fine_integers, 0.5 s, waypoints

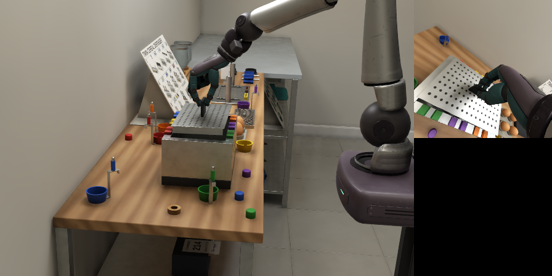R 515 -166 204, 1 -1 -100, 100 0 1, 3, tips 15 38 125, 23 57 125, 7 56 126, -10 43 56, -22 42 51. Base. Camera 376 1267 593, 8 -94 -33, -99 -10 3
51459,-16625,20446,22206,22109,6,327,1528,3817,12452,2338,5668,12547,684,5618,12564,-991,4314,5569,-2177,4161,5077,0,0,0

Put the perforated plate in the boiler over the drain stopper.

51406,-16627,15192,22206,22109,1,0,1640,5241,11976,2223,5042,12325,561,4821,12256,-1004,4342,5555,-2139,4162,5072,-52,-47,0
